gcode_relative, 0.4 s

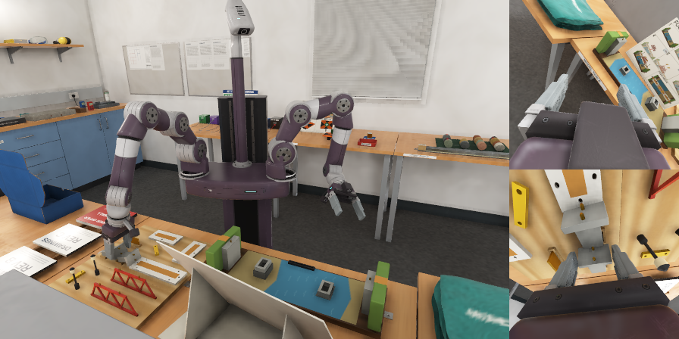R 418 -356 39, -9 -25 -96, 95 -31 -1, 63. L 221 443 108, 89 22 -41, 38 -86 36, 94. Base. Camera 1240 256 651, -93 -14 -35, -14 99 -3

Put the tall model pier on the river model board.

T1 G91 G1 X-0.9 Y-2.5 Z8.5 A0.3 B-0.3 C0.0 S43.9
T2 G91 G1 X0.4 Y0.0 Z-0.1
